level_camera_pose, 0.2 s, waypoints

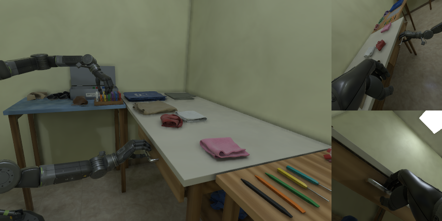R -78 416 797, 86 34 37, 31 -94 14, 26, tips 15 26 124, 21 67 125, 4 67 125, -12 67 122, -28 70 110. L -378 212 1151, 8 100 -5, -88 9 46, 25, tips 15 -27 124, 21 -67 125, 4 -67 125, -12 -67 122, -28 -69 109. Base. Camera 1139, 1 26 96, 100 -4 0
R481604449586534537531406514026t500500500i500500500m500500500r500500500l500500500 L406553538508600495412509546025t500500500i500500500m500500500r500500500l500500500 B500500500

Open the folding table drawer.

R481604449586534537531406514017t500505500i500495500m500495500r500494500l500495500
